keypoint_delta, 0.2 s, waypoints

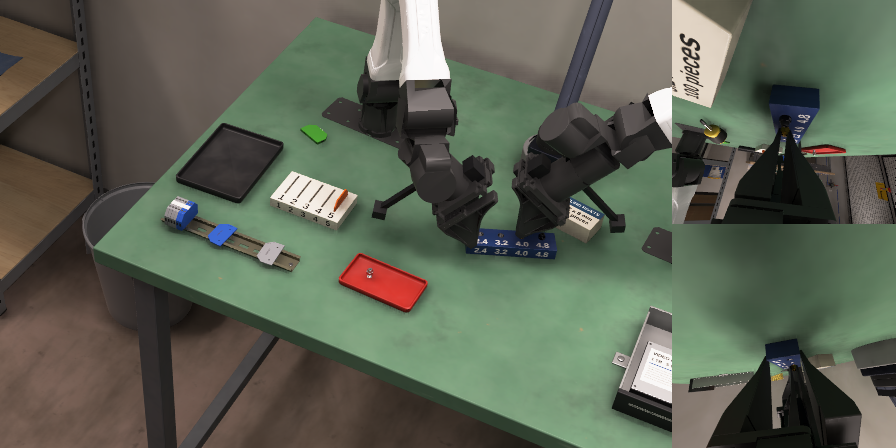R 279 1177 1273, 71 71 -2, 3 0 100, 40. L 364 1170 1276, -64 76 11, -19 -1 -98, 9. Camera 1204, 4 68 74, 100 -6 0

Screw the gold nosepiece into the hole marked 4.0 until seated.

R500500500500500510500500490 L487499470519502571531502548
